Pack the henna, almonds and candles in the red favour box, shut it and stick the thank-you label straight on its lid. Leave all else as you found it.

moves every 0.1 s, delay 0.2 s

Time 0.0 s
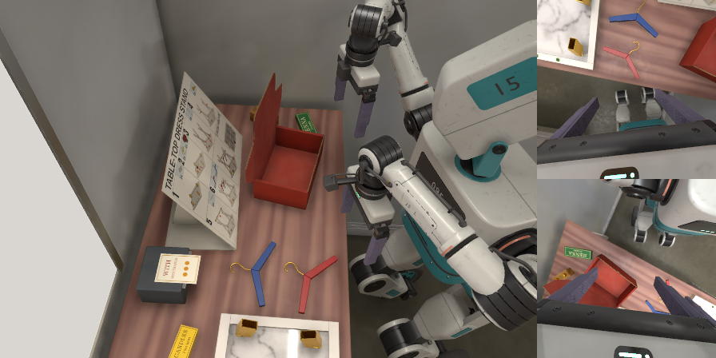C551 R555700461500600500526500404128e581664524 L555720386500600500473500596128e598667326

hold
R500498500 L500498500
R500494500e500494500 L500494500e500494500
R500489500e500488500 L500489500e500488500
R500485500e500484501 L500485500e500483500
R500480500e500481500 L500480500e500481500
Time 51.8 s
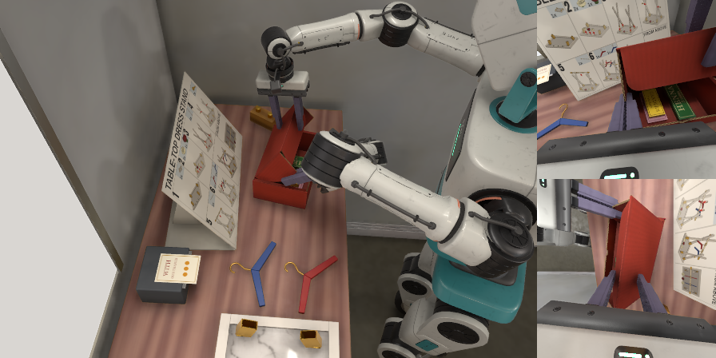C551 R519727479516599495405517527050e582657497 L515742443426563522531503595012e532651382

L503500499
L508500497e503498504
L514500492e503497504
L518499484e501498501
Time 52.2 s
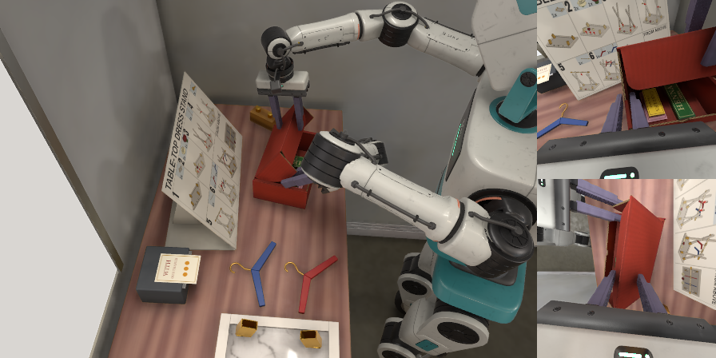C551 R520727479516599495405517527050e582657497 L516742443426563523531502595016e532651382

R501502500501500501500 L516500475499501501506e495504492
R502503499501500503500 L508501467497502502500e490510482
R503505499502500506500 L498502465495503503500e491505480
R505508499503500509500 L488502468491504505500e491504479
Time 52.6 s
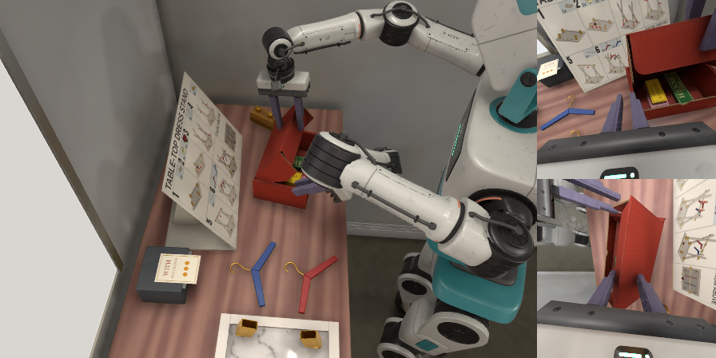C551 R520727478515599496405515527050e582657497 L523742434425563523532504595016e532651381

R508511499504500513500 L481502473488505507500e492505481
R509514499504500516500 L477503476486507508500e493505481
R510515498504499517500 L476503479486508509500e493508480
R509516498505500517500 L475503479486507509500e493512478
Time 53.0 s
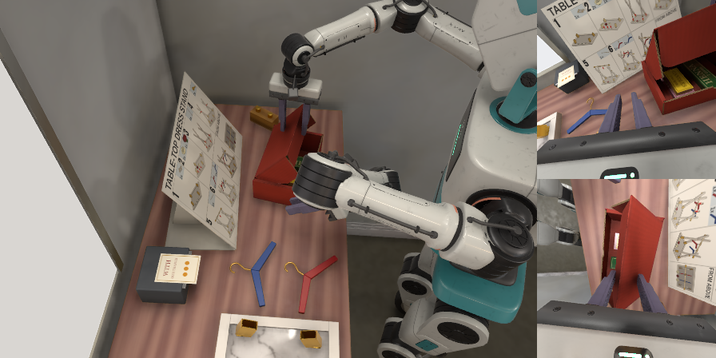C551 R522730478498600501404498527049e590654507 L517743420422559520538520590022e527653372

R509517498505500516500 L475503478485507509500e493513475
R509517499504500514500 L475502479485508509500e494511473
R509516498502500509500 L475502479486508509500e496510474
R510515498 L476502479486507509500e497510475
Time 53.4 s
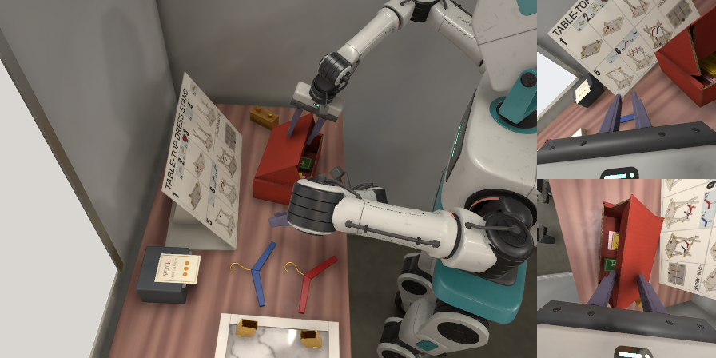C551 R526736477471595509408470525050e600653517 L506744411416552517544545578022e524657362

R511514497498500495520 L476503479486507509500e498511474
R511513497497500487500 L476503479486508509500e499510471
R511513497496500483500 L476502480485508508500e501509471
R512513497495500482500 L476503480485507508500e502509473
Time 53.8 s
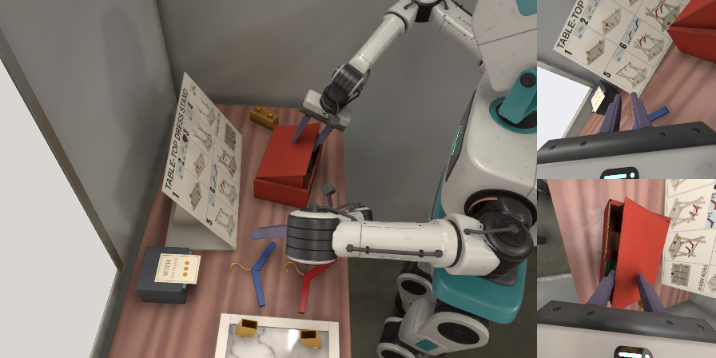C551 R530742476469595508409468525051e603655520 L495745401412544516544567560022e523662350

R508512498495500483500 L475503480486507509500e503510469
R506511498496500486500 L476502480486508509500e505510467
R505510498498500490500e493506494 L477502479486508509500e507510468
R504509499499500494500e495503495 L477502480486508509500e509510469
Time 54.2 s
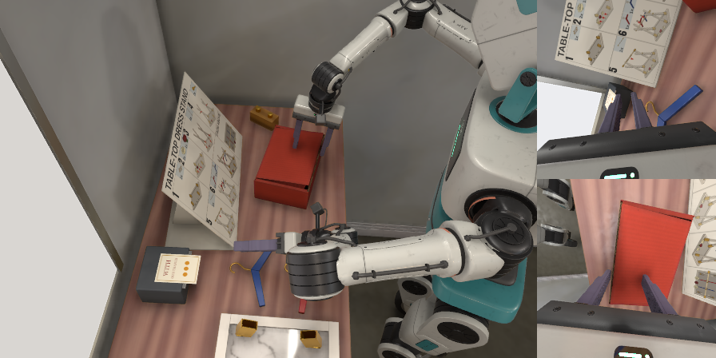C551 R534746475493600502404492527071e598657516 L484747392408536518540584538022e524666336

R502506500e496504497 L477502480486508508500e508508473
Re498504499 L478503481486507508500e508507476
L480503484488507507500e509507479
R501504500 L483502487490506506500e508505482
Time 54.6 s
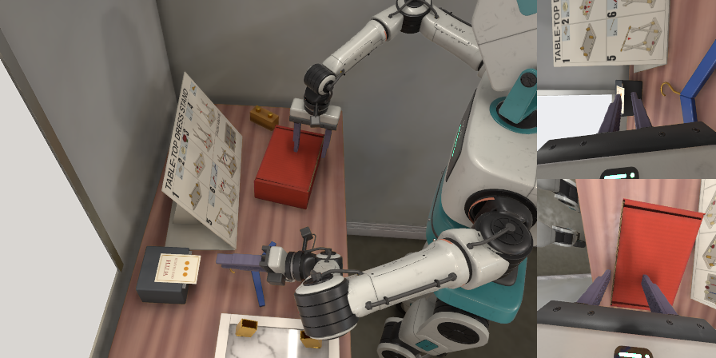C551 R535748474498600501404498527071e595659514 L474747383407528522531594513022e527670323

L489501491493503504500e506504487
hold
L499500500
hold
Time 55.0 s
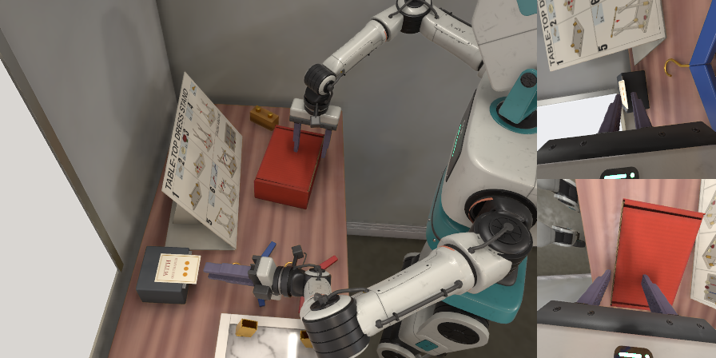C551 R535748474498600501404498527070e595659514 L468748378406524525524597498022e531673315

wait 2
L497500501
L494501501500501500500e502502496
L490501502e503505495
L488502502e502506497
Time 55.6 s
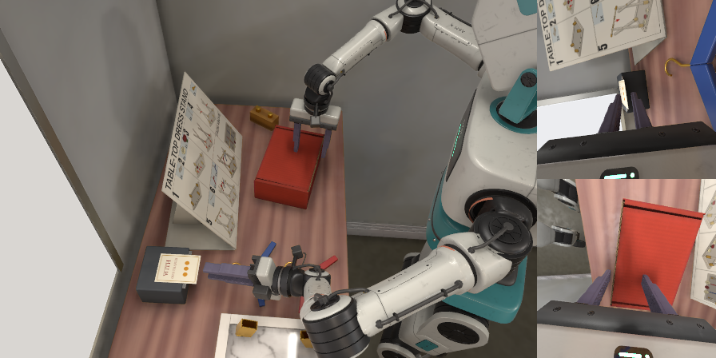C551 R535748474498600501404498527070e595659514 L467748378406524525524597499022e531673315

L486502502e501505499
L486503502e502507498
L488502502e502507498
L491502501e502505497
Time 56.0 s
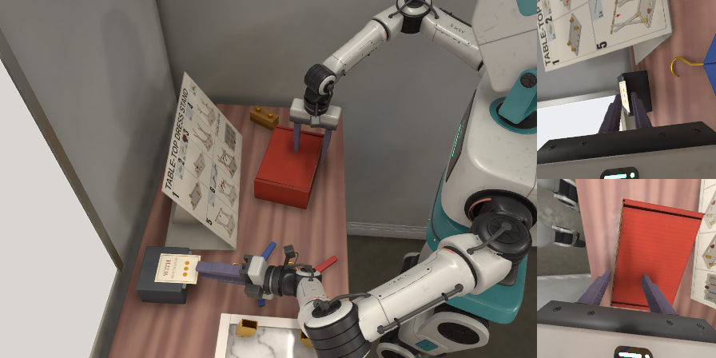C551 R535748474498600501404498527071e595659514 L462749379406524525524597498022e532675314

L495500501
hold
hold
L500501500500500500478
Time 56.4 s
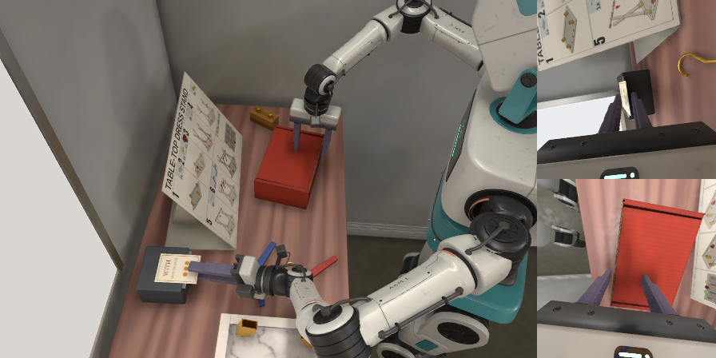C551 R535748474498600501404498527070e595659514 L458749379406524525524597498022e532678313

hold
hold
L499500501
hold
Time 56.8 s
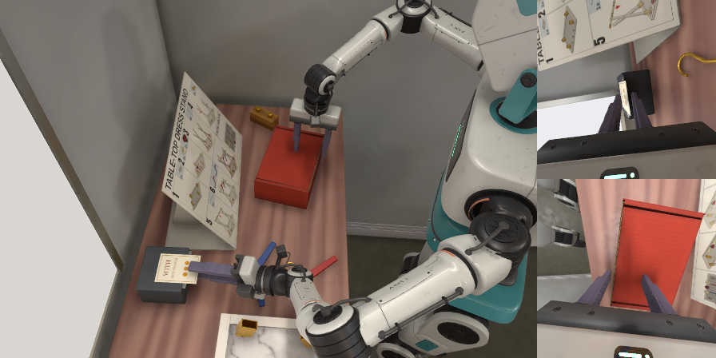C551 R535748474498600501404498527070e595659514 L458749379406524525524597498021e532678313

hold
hold
hold
R501501500 L501502500
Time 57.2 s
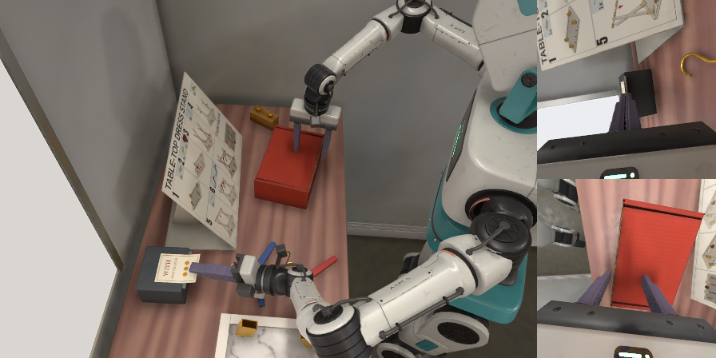C551 R535748474498600501404498527071e595659514 L458748379406522525523597499000e532678313

R501498500 L502498500e504500493
R498491500 L505491500e507500488
R492483499499500499460 L509485500e509498484
R482478498500500499460 L511482500e511501483
R472476498500500500460 L512482501e511501484
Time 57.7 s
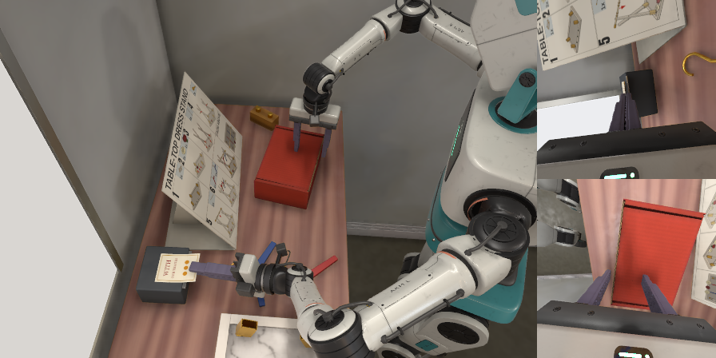C551 R534747474499600500404499527070e595659514 L459747380406524526524597499000e534678310

R463474497 L518484501500501500500
R460475497500500500460 L524486502
R464479497500500500460 L531487505500502501500e511505487
R472485498 L538488508500503501500e510505488
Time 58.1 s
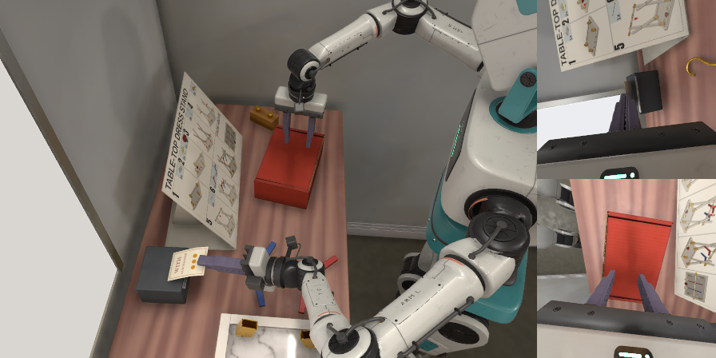C551 R523736473500600500404500527041e589656507 L465739380406524526525597498000e538677303

R484492499 L543488513501503500500e503503498
L544488520501503500500
L542490528500504500500
L538493535500504500500
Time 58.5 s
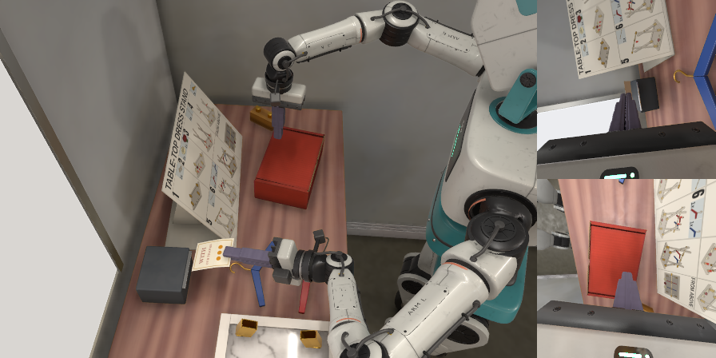C551 R511729472501600499404501527000e582656495 L482733383407524529524597498000e542678299

L532496542500504501500e477517541
L527499546500504501500e477519550
L524500549500503500500e480520553
L522501550500503500500e485519555
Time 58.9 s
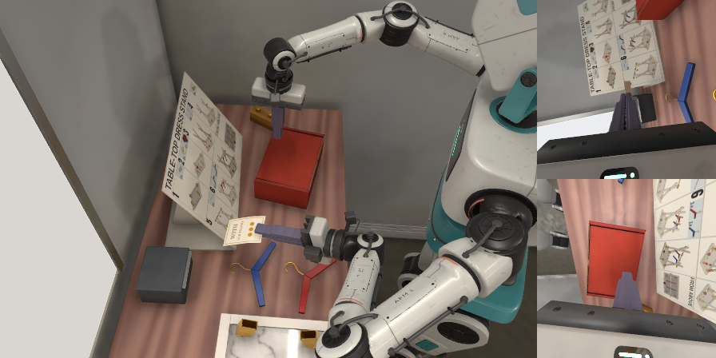C551 R511729472500600500404500527000e582656496 L499730398409523535524597496000e535684311

R500499500 L520501551500503500500e491518555
L520502551500503500500e496517554
L520503551500503500500e500516553
L520503550500503500500e504514551
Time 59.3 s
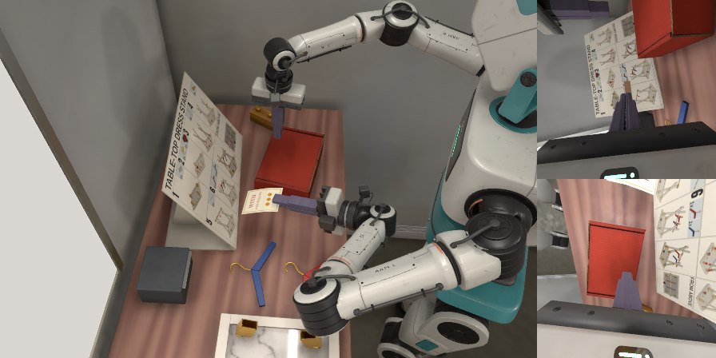C551 R511729472500600500404500527000e582656496 L509730421411523539523597495000e528693335

L520503550e508513549
L520504550500502499500e512511547
L520505549500503499500e514509543
L519505546500503500500e515508539
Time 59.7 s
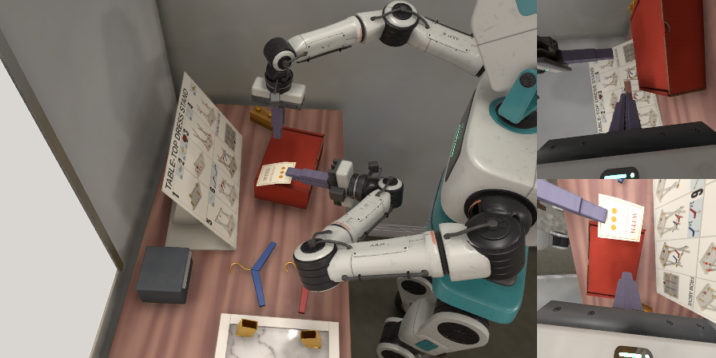C551 R511729472500600500404500527000e582656496 L518731443412523542523597494000e530700359

L517505538500503500500e515506532
L513504529
L507502516
hold
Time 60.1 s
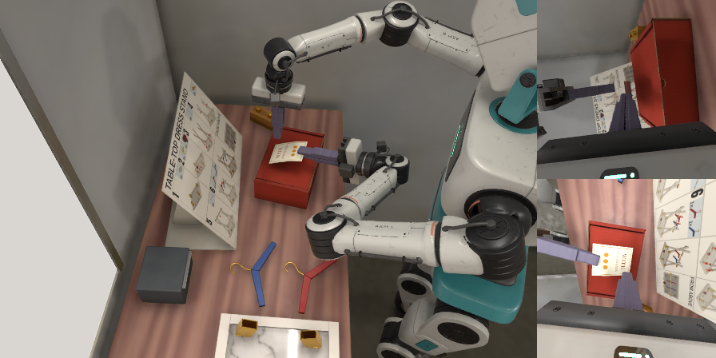C551 R511729472500600500404500527000e582656496 L526734463414524544523597493000e537703377

hold
hold
hold
hold
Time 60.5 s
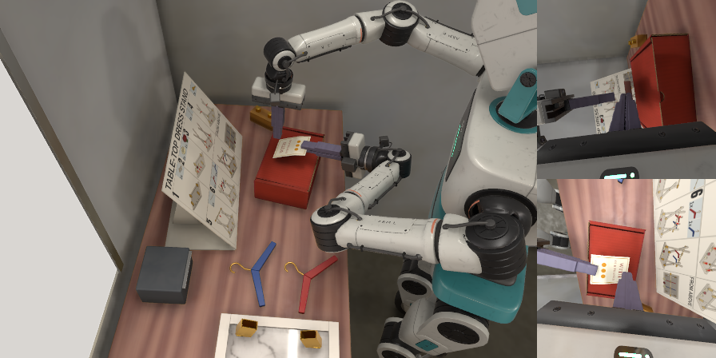C551 R511729472500600500404500527000e582656496 L528734468414524545523597493000e539704380

L500502500
R500501500 L500505499
R500503500 L501509499
R500506500 L500511499
R500511500 L500513500
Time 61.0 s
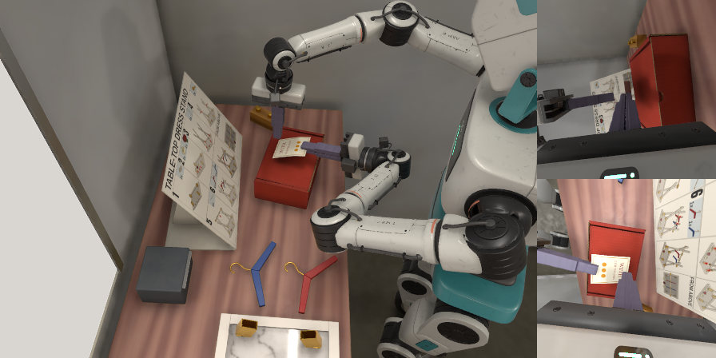C551 R511729472500600500404500527000e582656496 L528735467414524545523597493000e539705380

R501517500 L500514500
R501522499 L501512500
R500523500 L501508500
R501523499 L500504500
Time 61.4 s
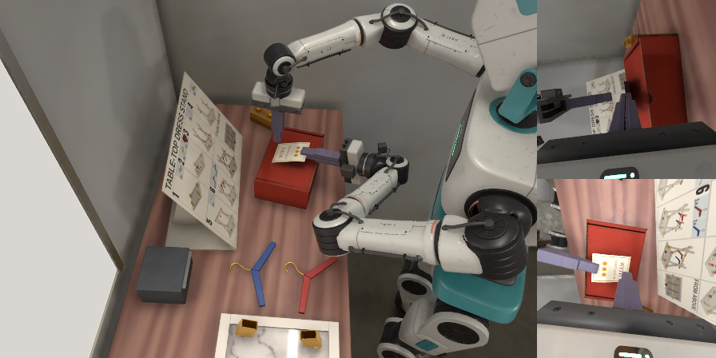C551 R511734472500600500404500527000e581658496 L528741467414524545523597493000e541707380

R500520500
R500517500
R500513500
R501510500
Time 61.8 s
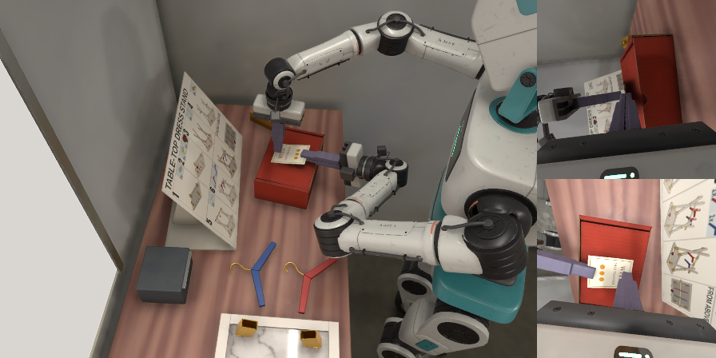C551 R511744472500600500404500527000e581663496 L528743467414524545523597493000e541708380

R500507500 L500500500500500500512
hold
hold
hold
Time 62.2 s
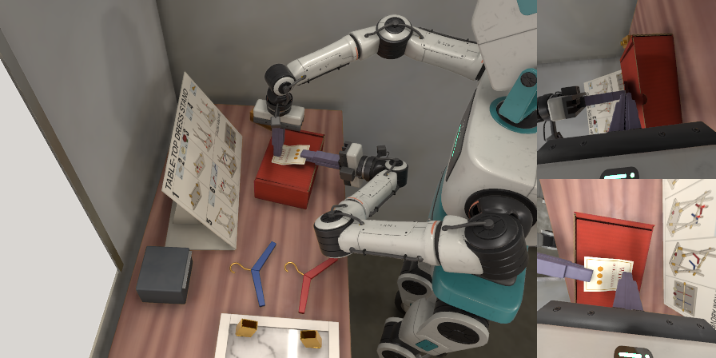C551 R511747472500600500404500527000e581665496 L528743467414524545523597493000e541708380

hold
hold
hold
hold
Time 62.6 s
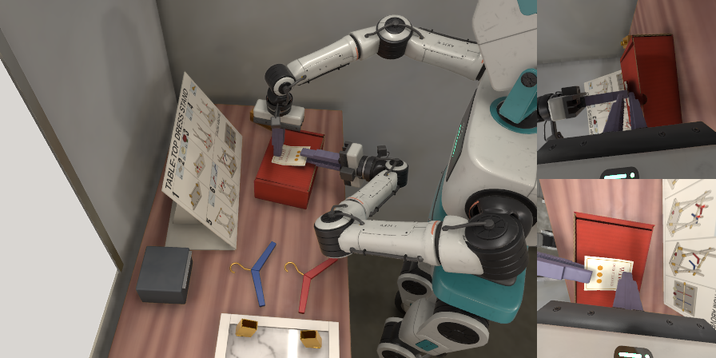C551 R511747472500600500404500527000e581665496 L528743467414524545523597493012e541708380

hold
L499501500
L498501500
hold
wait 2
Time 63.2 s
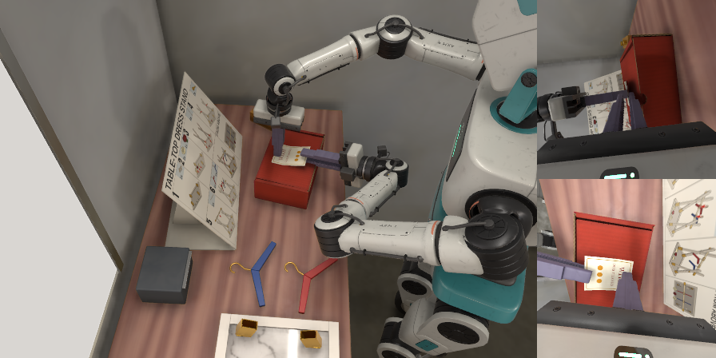C551 R511747472500600500404500527000e581665496 L528743467414524545523597493012e541708379

R500505500 L503500500
R500504500 L508500498
L516500496e505502506
L521500495e507504508
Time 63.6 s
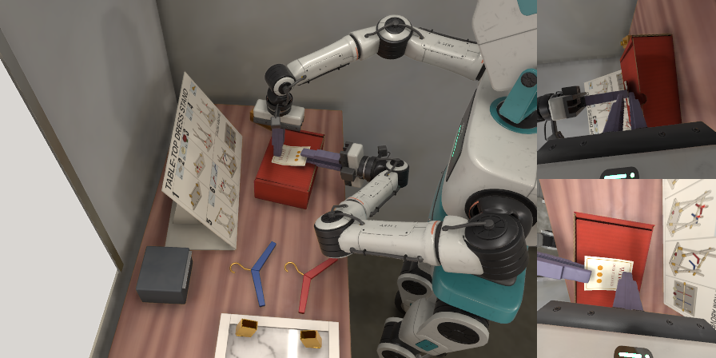C551 R511747472500600500404500527000e581665496 L529743467414524545523597493012e541708380

L524501495e509507508
L524504494e510508507
L519515495498500499500
L512525497496500498500
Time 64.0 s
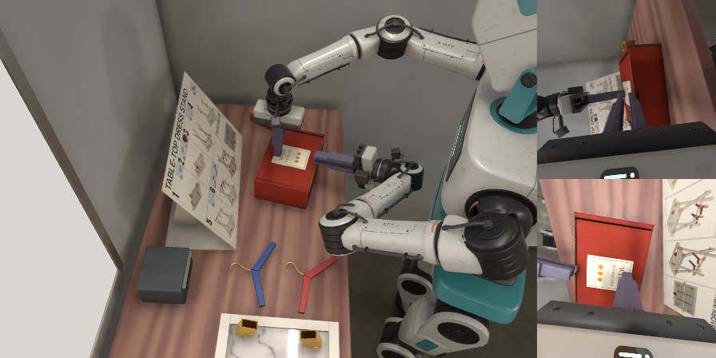C551 R511747472500600500404500527000e581665496 L539743464414524545523597493012e544710382

L503529499495500497500
L496527501495501497500
L493517502
L493507502
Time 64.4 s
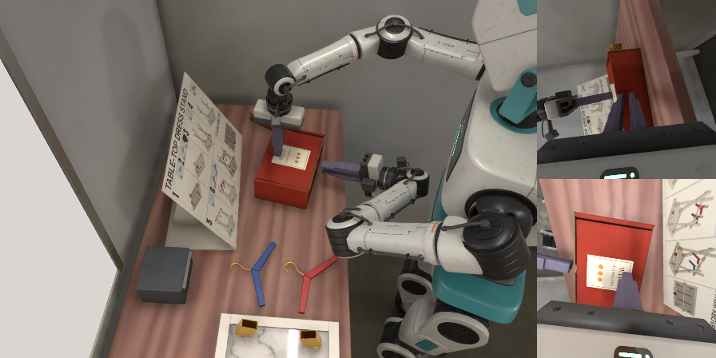C551 R511747472500600500404500527000e581665496 L543754463415529544526596488012e548715383

R502504499
R504504499
R508504497
R514504496500500499500
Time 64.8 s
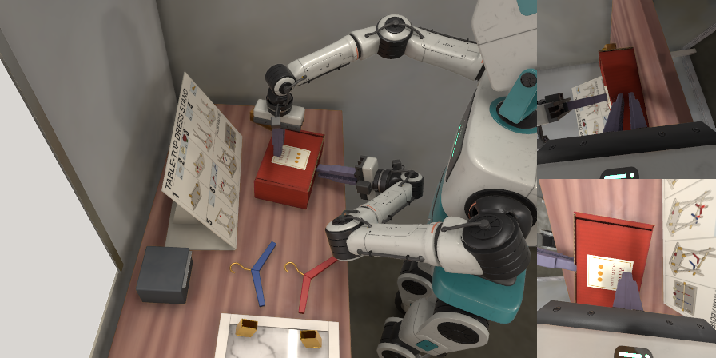C551 R511747472499600500404499527000e581665496 L541757464415530544527595486012e548716382

R518505495
R519505495
R521505494 L498500501
R522505494
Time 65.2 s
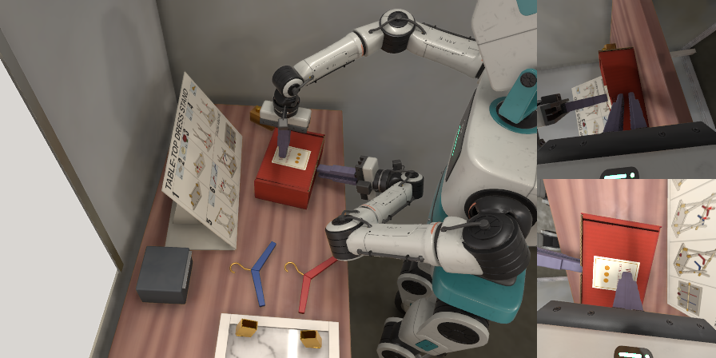C551 R515747471498600500404498527000e583664500 L541757464416530544527595486012e548716382

R521505495
R520504495e505496507
R520504495e506494507
R520504495
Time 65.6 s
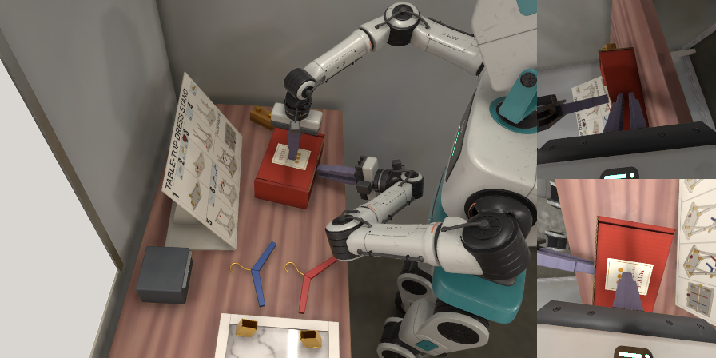C551 R523748469498600501404498527000e587662505 L541757464415530544527595486012e548716382

R517504496
R514503497
R510498498
R505491499500500498540 L499500500500500499538
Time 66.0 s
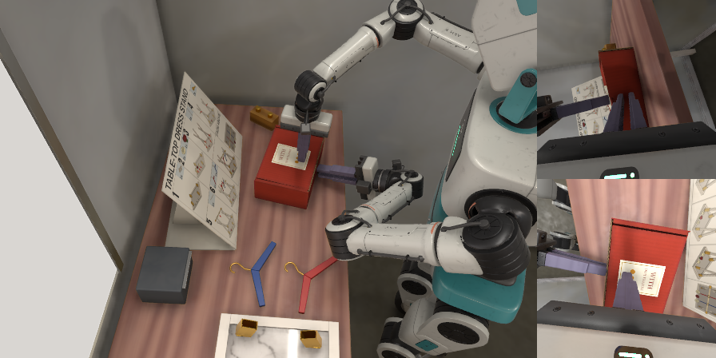C551 R529748467498600500404498527000e589660508 L541757464416531544527595486012e548716382

R501477503500500499540 L500500498499500498500
R502467507500500500540 L502499496498500497500
R503460511500500500540 L505497493496500494500
R504457513500500500540 L508495489495500490500e491494494
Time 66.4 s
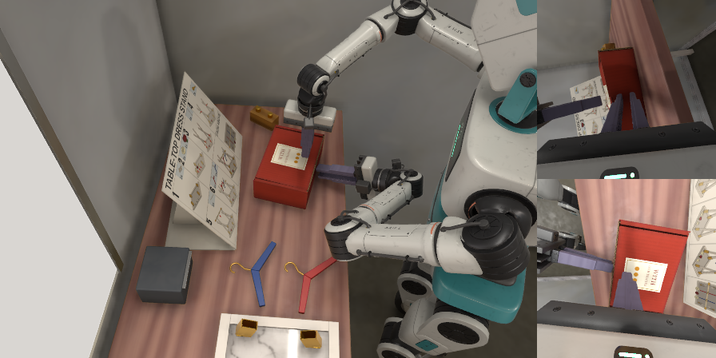C551 R531741468500600500404500527000e591657509 L541757463416533543529594485028e548716381

R504462512500500499540 L510495486494500487500
R503471510500500499540 L511495484492500486500
R501485505500500500522 L511494483492500486500
R500496501 L510494484493500487500
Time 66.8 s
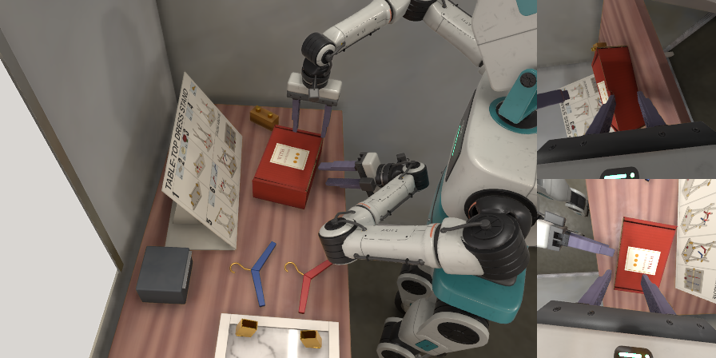C551 R533724473500600500404500527078e596649512 L545755458423550540544587477050e544714379

L509495487494500489500
L507496490495500491500
L504498494
hold
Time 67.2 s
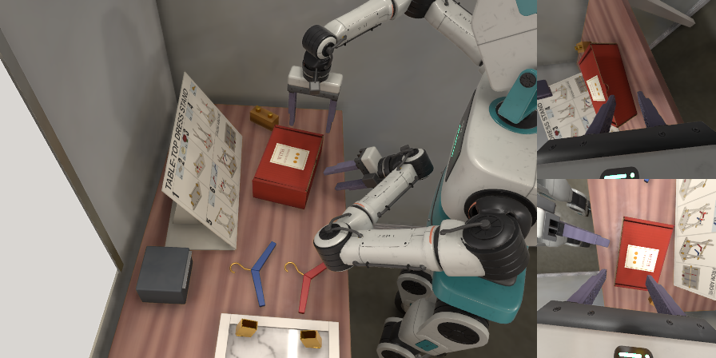C551 R533721474500600500404500527090e597647513 L549752452435567535559574468050e542713374

L500500500500499500500
hold
hold
hold
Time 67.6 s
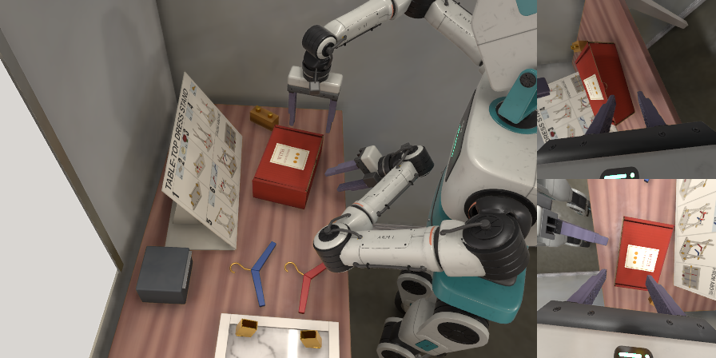C551 R533721474500600500404500527090e597647513 L550751451436569533561572468050e542713374

hold
hold
hold
hold
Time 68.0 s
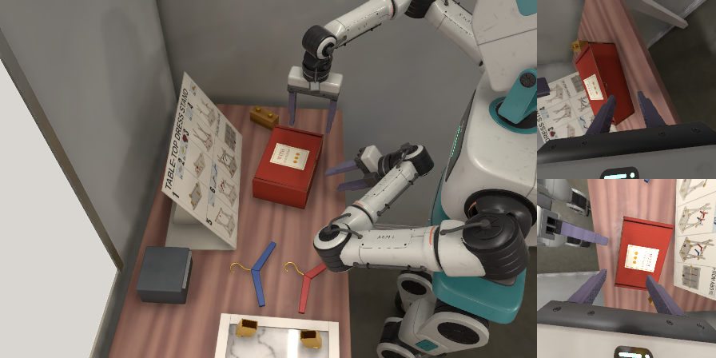C551 R533721474500600500404500527090e597647513 L550752451436569533561572468050e542713374

hold
hold
hold
hold
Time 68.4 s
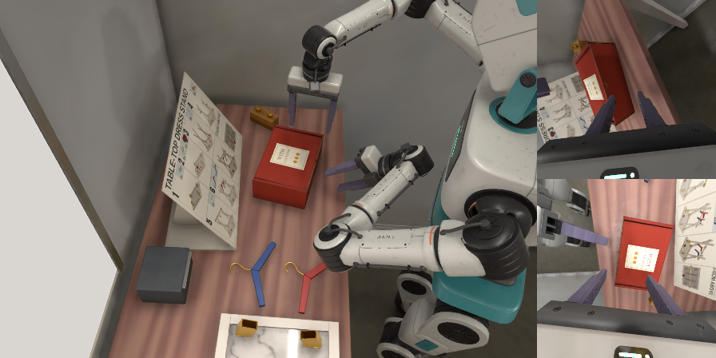C551 R533721474500600500404500527090e597647513 L550752451436569533561572468050e542713374

done
